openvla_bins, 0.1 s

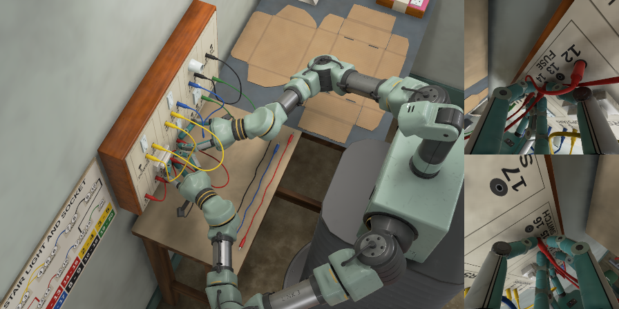R -135 -36 1696, -95 20 23, 21 98 0, 19, tips 0 -16 146, 16 9 147, -16 9 147. L -160 19 1667, -57 -61 55, -81 31 -50, 20, tips 0 17 146, 16 -9 147, -17 -9 147. Base. Camera 1660, 0 -49 -87

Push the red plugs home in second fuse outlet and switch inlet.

132 130 126 128 128 128 39 128 128 129 128 128 128 128 128 128 132 129 126 128 128 128 42 128 128 128 128 128 128 128 128 128 128 128 128
